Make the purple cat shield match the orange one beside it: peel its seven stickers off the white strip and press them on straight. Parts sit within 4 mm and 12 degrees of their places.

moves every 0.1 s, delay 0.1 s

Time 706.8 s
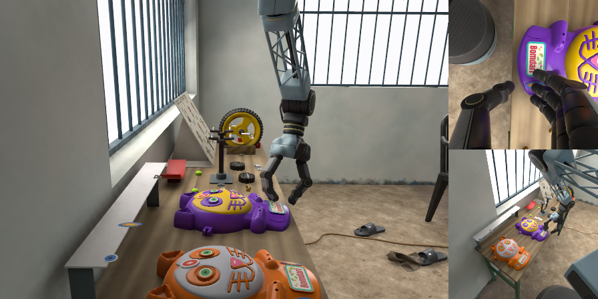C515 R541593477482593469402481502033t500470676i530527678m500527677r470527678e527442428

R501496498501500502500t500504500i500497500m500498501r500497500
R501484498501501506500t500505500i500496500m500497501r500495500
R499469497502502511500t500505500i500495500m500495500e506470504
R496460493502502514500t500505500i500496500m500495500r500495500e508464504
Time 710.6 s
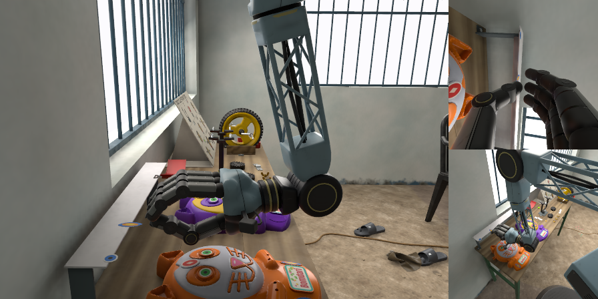C515 R471566387402512487488401499003t500486676i530512678m500512678r470512678e520443389

R492511499
R492505499
R493502499e500500496
hold
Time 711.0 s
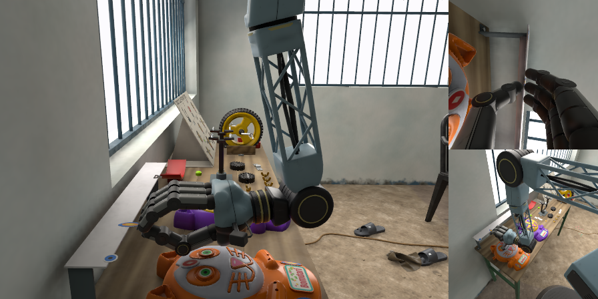C515 R467570386402512487488401499003t500486676i530512678m500512678r470512678e519448388

hold
R500499501
hold
hold
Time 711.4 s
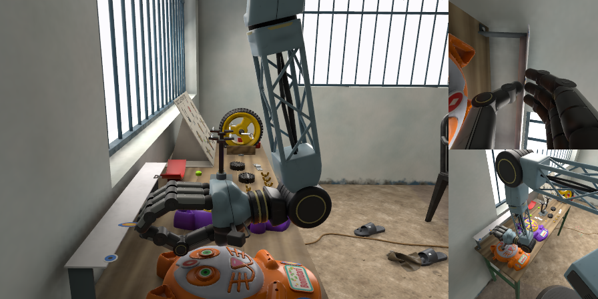C515 R466570386402512487488401499003t500486676i530512678m500512678r470512678e519447387

R499499500
R498499500
R497499499
R497500499
R498499500
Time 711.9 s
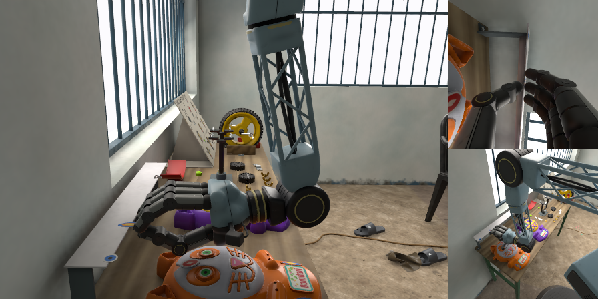C515 R466570386402512487488401499003t500486676i530512678m500512678r470512678e519447387

hold
R500498500
hold
R500498500
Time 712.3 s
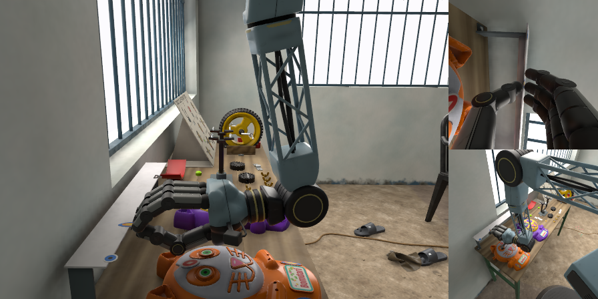C515 R465569386402512487488401499003t500486676i530512678m500512678r470512678e519447387

R500498500
R500497500
R500497500
R501496501
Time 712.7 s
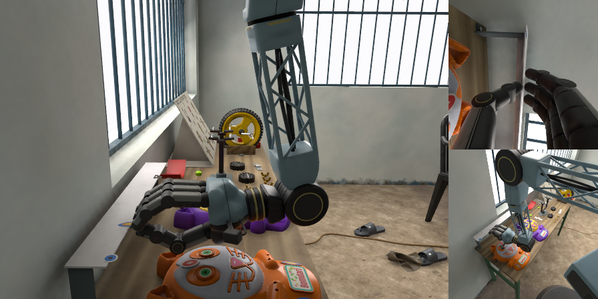C515 R465568386402512487488401499003t500486676i530512678m500512678r470512678e519446387

R503495501
R505492501
R506491501
R508490501
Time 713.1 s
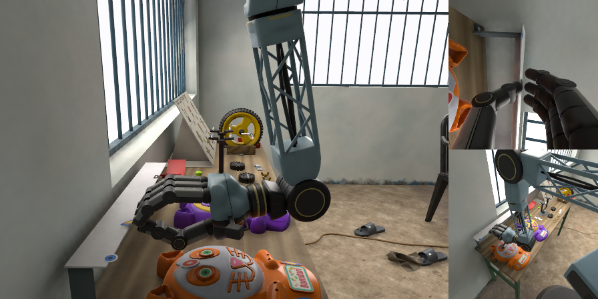C515 R466566386402512487488401499003t500486676i530512678m500512678r470512678e520444388

R511491503t500498500i500502500m500501500r500501500
R513494508500500499500t500494500i500505500m500505500r500505500
R515499514500501498500t500491500i500508500m500508500r500508500
R520502522500501497500t500489500i500511500m500511500r500511500
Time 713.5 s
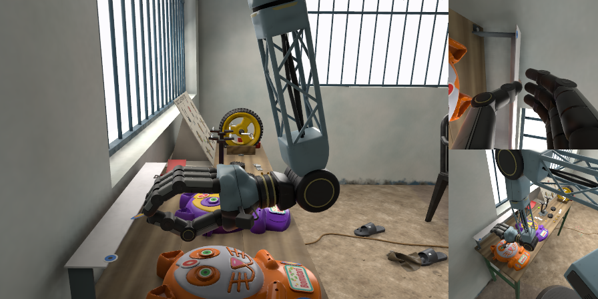C515 R471563388402513487487401499006t500485676i530514678m500513678r470513678e520440388

R526503528500501495500i500508500
R531504533500501494500e501500515
R534504537500502494500
R536505537501502494500
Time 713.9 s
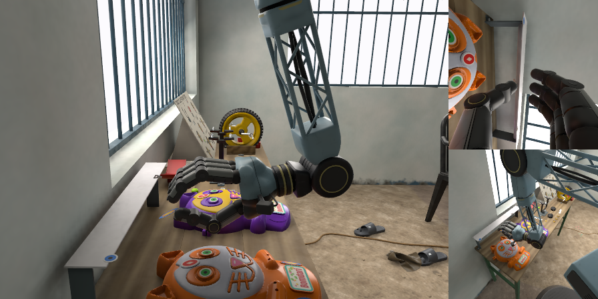C515 R481564399403519489481402499026t500475676i530523678m500524678r470524678e520439394

R536504538501502494500
R536504538500502493500
R535504538500502493500e503503522
R535505538500502494500e502506520
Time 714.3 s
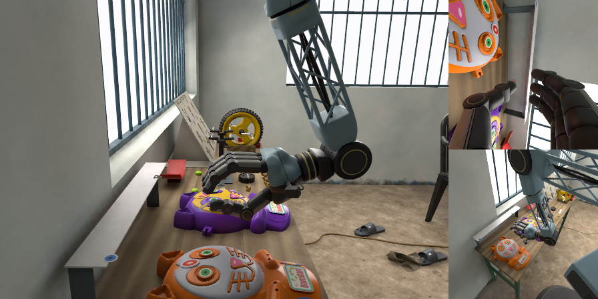C515 R496566415405529492471404499027t500474676i530524678m500524678r470524678e521440404

R535505539501502494500
R535504538501502493500
R535504538500502493500
R535504538500502493500e505506523
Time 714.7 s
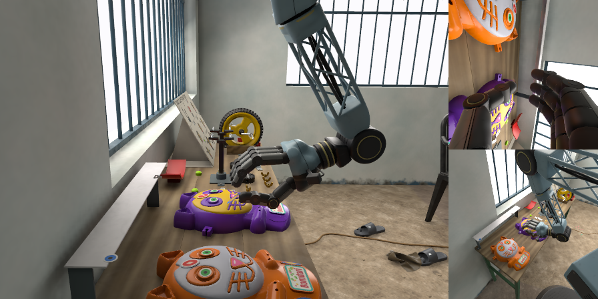C515 R512568432408538495462407499027t500474676i530524678m500524678r470524678e522442413

R535505538501502494500e504509521
R532504534501502494500e505508520
R528503530500502495500e505505520
R523502525500502496500e505505517
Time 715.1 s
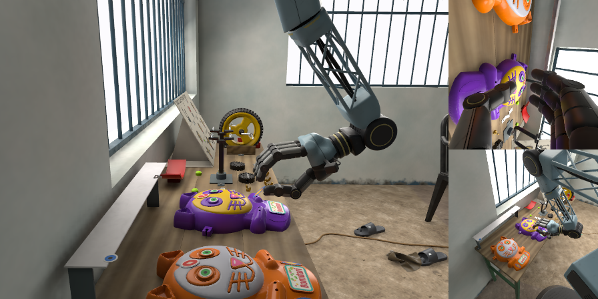C515 R526570447411546498454411499027t500474676i530524678m500524678r470524678e525446422

R518503519500501497500e503505512
R511502512501501497500
R506501508
R503500504
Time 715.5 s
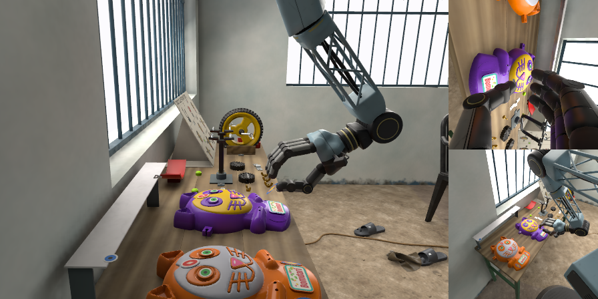C515 R534572456414551499449414500027t500474676i530524678m500524678r470524678e526448428

hold
hold
R500500500
hold
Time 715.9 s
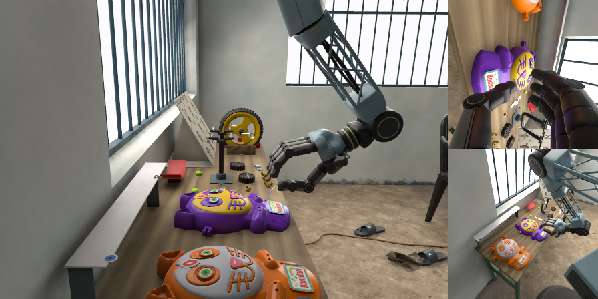C515 R535572457414551500449414500027t500474676i530524678m500524678r470524678e526448429

hold
hold
R501503496502499501500
R501506492506499501500
R501510488510498503500
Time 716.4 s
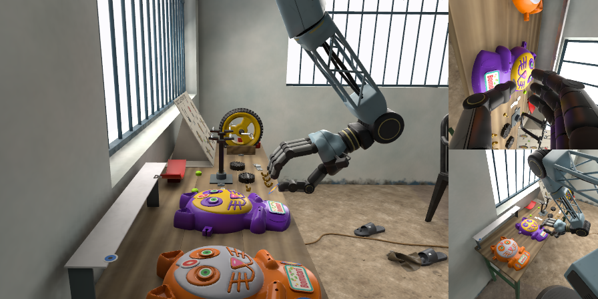C515 R536573456414551500449414498027t500474676i530524678m500524678r470524678e526449428

R501513484513498504500
R502516483514498504500
R502515484513497504500
R501513486511497504500
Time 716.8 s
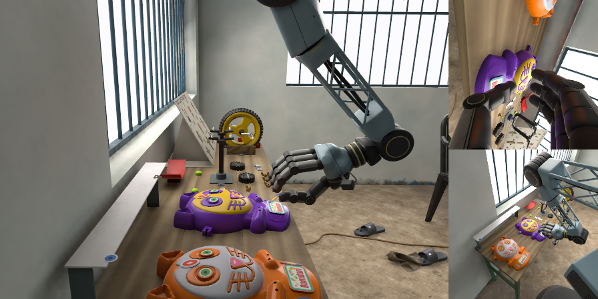C515 R536578450411546506454414480027t500474676i530524678m500524678r470524678e524458423

R502511490508498504500
R503510495505499503500
R504510499502499503500
R505509501
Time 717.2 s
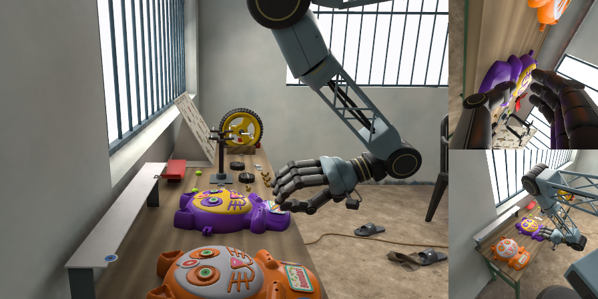C515 R537583446409541508459414469027t500474676i530524678m500524678r470524678e524469420

R506507502500500500500e501510500
R503504501500502496500
R500502500500503492500
R498501500501504487500
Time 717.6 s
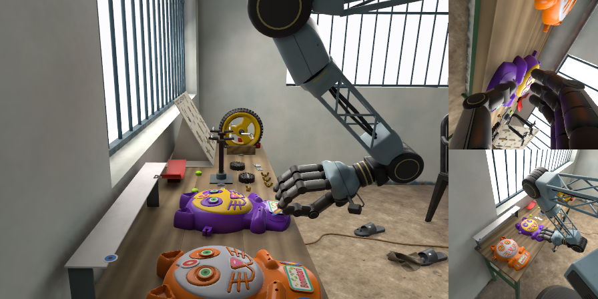C515 R538585447410543509456415470027t500474676i530524678m500524678r470524678e525472420

R498500500501505483500
R498500500501506482500
R498501500501506481500
R498501500501506481500
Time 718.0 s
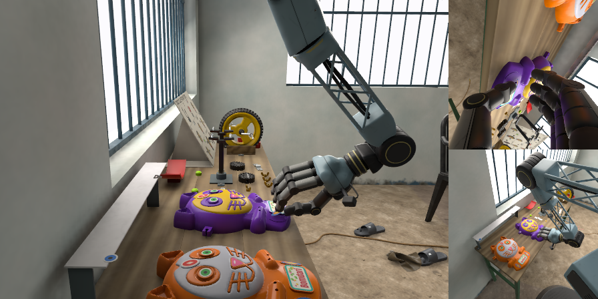C515 R538586447423562516437428473027t500474676i530524678m500524678r470524678e522457413

R497501500501506480500
R497502501502507480500
R497502501502507480500
R497502500501506480500
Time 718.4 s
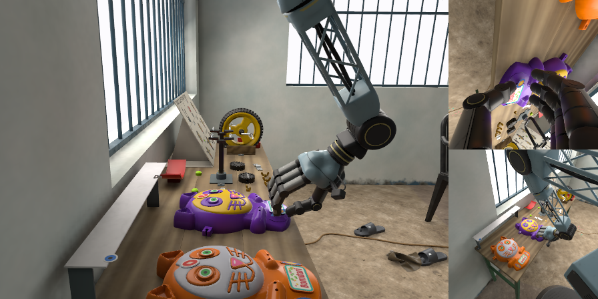C515 R537588447444579523418448478028t500474676i530524678m500524678r470524678e521439401

R496501501501506481500
R496502502501506482500
R497502501501506483500
R497502501501505486500
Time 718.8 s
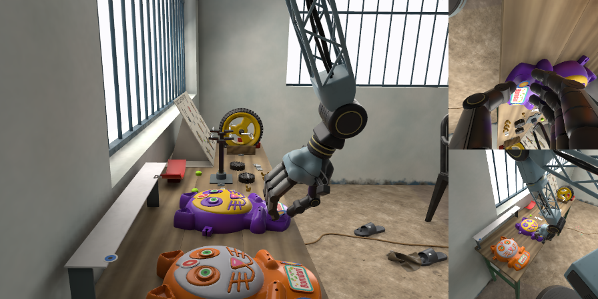C515 R536589448467590528406470485028t500474676i530524678m500524678r470524678e523425392

R498501501501504489500
R499501499501502492500
R499501497501501495500
R501502495
